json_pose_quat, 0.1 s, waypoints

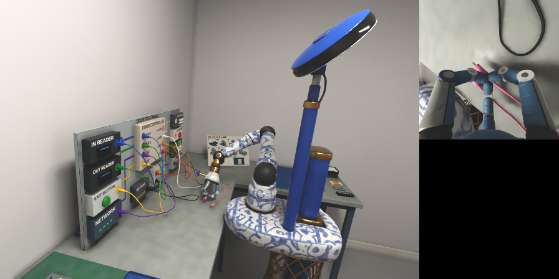R 358 -91 29, 12 52 -84, -20 -82 -54, 3, tips 0 -11 130, 8 2 133, -9 3 132. Base. Camera 137 1055 663, 19 -95 -24, -97 -22 8
{"arm": {"position": [0.358, -0.091, 0.029], "rotation": [0.277, -0.953, 0.114, -0.028], "gripper": 0.003, "thumb": [0.000, -0.011, 0.130], "index": [0.008, 0.002, 0.133], "middle": [-0.009, 0.003, 0.132]}, "base": [0.000, 0.000, 0.000]}

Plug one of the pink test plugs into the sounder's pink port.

{"arm": {"position": [0.358, -0.091, 0.037], "rotation": [0.274, -0.954, 0.114, -0.029], "gripper": 0.000, "thumb": [0.000, -0.009, 0.129], "index": [-0.002, -0.001, 0.127], "middle": [0.000, -0.001, 0.126]}}
